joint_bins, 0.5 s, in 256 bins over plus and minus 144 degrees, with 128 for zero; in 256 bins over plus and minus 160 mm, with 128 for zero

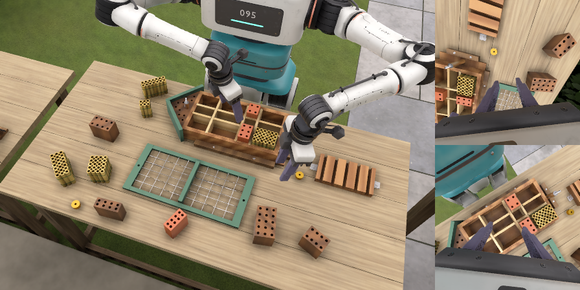R joints 109 18 -105 113 -65 67 -53, 309 11 125, -18 15 -97, 65 76 0, 82. L joints 108 49 -107 101 103 -77 -17, 481 218 133, 5 -12 -99, 91 40 0, 48. Torso joints 390. Base. Camera 1034 201 1029, -53 -17 -83, -32 95 1

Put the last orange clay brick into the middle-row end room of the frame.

133 137 121 131 124 124 152 164 123 110 129 111 127 136 145 95 128 128 128 128
